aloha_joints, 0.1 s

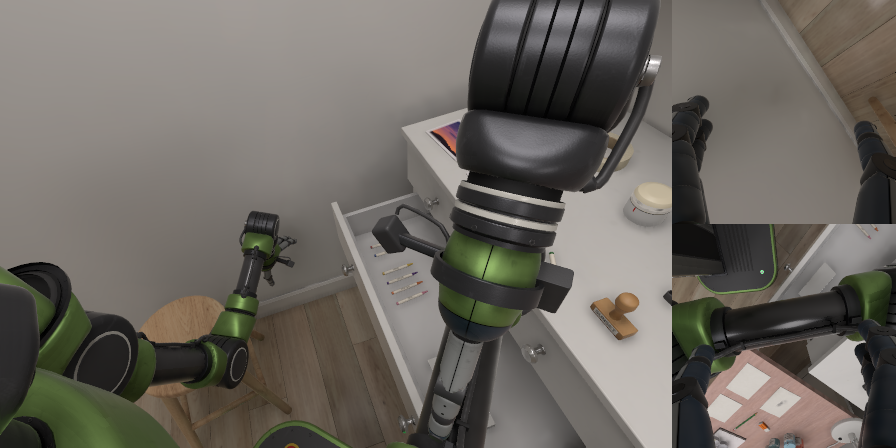R joints -4 78 127 -3 115 2, 274 -200 1027, 0 0 -100, 100 0 0, 126, tips 0 -75 146, 12 74 147, -12 74 147. L joints 17 15 90 -13 -115 -18, 573 401 439, 45 16 -88, -89 4 -45, 126, tips 0 75 145, 12 -74 147, -12 -74 147. Torso joints 225. Camera 117 -207 1361, 53 42 -74, 48 -87 -15
[0.300, 0.266, 1.570, -0.235, -2.003, -0.322, 1.00, 0.000, 0.075, 0.145, 0.012, -0.074, 0.147, -0.012, -0.074, 0.147, -0.076, 1.359, 2.224, -0.053, 2.004, 0.036, 1.00, 0.000, -0.075, 0.146, 0.012, 0.074, 0.147, -0.012, 0.074, 0.147, 0.225]

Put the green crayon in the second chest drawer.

[0.300, 0.265, 1.575, -0.235, -2.007, -0.323, 1.00, 0.000, 0.075, 0.145, 0.012, -0.074, 0.147, -0.012, -0.074, 0.147, -0.076, 1.363, 2.221, -0.053, 2.003, 0.036, 1.00, 0.000, -0.075, 0.146, 0.012, 0.074, 0.147, -0.012, 0.074, 0.147, 0.225]
